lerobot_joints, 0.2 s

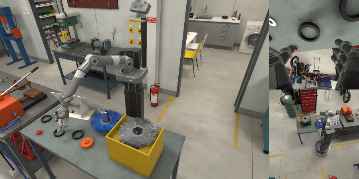R joints 30 64 9 70 -43 26 -64, 779 -363 117, 37 -29 -88, 51 86 -7, 123, tips 0 -74 175, 30 71 178, 0 72 178, -30 72 178. Torso joints 963. Base. Camera 1520 724 1192, -76 -34 -55, -38 93 -4
{"j1.pos": 29.8, "j2.pos": 64.3, "j3.pos": 9.0, "j4.pos": 69.5, "j5.pos": -42.6, "j6.pos": 25.6, "j7.pos": -63.9, "grip.pos": 81, "thumb_x.pos": 0.0, "thumb_y.pos": -73.8, "thumb_z.pos": 175.4, "index_x.pos": 30.3, "index_y.pos": 71.5, "index_z.pos": 178.0, "middle_x.pos": 0.0, "middle_y.pos": 72.2, "middle_z.pos": 177.7, "ring_x.pos": -30.3, "ring_y.pos": 71.6, "ring_z.pos": 178.0, "t1.pos": 962.9, "forward.pos": 0.0, "left.pos": 0.0, "turn_left.pos": 0.0}

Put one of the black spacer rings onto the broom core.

{"j1.pos": 33.8, "j2.pos": 67.9, "j3.pos": 11.4, "j4.pos": 66.5, "j5.pos": -41.3, "j6.pos": 23.2, "j7.pos": -65.5, "grip.pos": 80, "thumb_x.pos": 0.0, "thumb_y.pos": -74.7, "thumb_z.pos": 176.1, "index_x.pos": 30.3, "index_y.pos": 71.9, "index_z.pos": 177.6, "middle_x.pos": 0.0, "middle_y.pos": 72.4, "middle_z.pos": 177.7, "ring_x.pos": -30.3, "ring_y.pos": 72.5, "ring_z.pos": 178.0, "t1.pos": 962.9, "forward.pos": 0.0, "left.pos": 0.0, "turn_left.pos": 0.0}
